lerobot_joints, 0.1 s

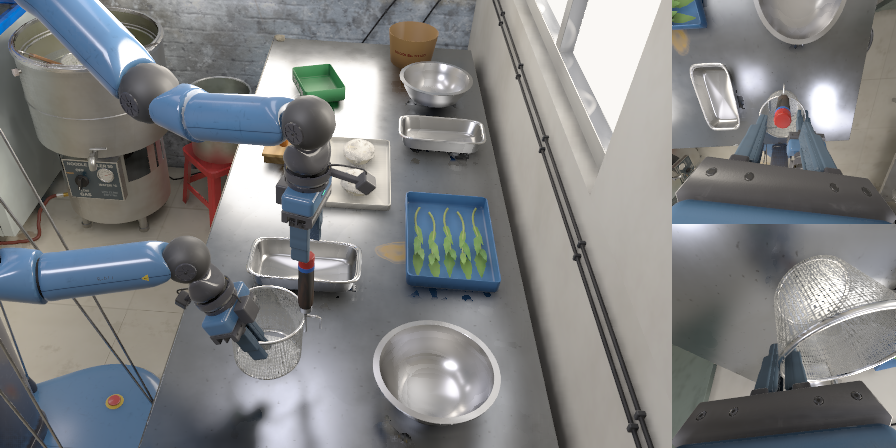R joints -14 2 92 -10 -65 26, 547 -136 894, 50 -4 -87, 16 99 5, 10. L joints -29 51 56 0 -107 -165, 621 -82 1101, 0 0 -100, -24 -97 0, 46. Torso joints 804. Base. Camera 697 -864 1796, -3 77 -64, 100 7 4
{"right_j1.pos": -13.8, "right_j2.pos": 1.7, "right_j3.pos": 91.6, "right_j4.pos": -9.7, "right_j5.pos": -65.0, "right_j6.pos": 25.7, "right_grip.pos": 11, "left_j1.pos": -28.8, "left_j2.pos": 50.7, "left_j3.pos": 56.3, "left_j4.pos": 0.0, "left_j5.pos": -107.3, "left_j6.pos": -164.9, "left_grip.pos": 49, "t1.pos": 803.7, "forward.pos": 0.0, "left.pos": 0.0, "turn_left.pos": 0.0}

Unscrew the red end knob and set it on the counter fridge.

{"right_j1.pos": -14.0, "right_j2.pos": 1.9, "right_j3.pos": 91.4, "right_j4.pos": -10.3, "right_j5.pos": -65.4, "right_j6.pos": 25.6, "right_grip.pos": 0, "left_j1.pos": -28.7, "left_j2.pos": 50.5, "left_j3.pos": 55.9, "left_j4.pos": 0.0, "left_j5.pos": -106.7, "left_j6.pos": -164.8, "left_grip.pos": 49, "t1.pos": 803.6, "forward.pos": 0.0, "left.pos": 0.1, "turn_left.pos": 0.0}
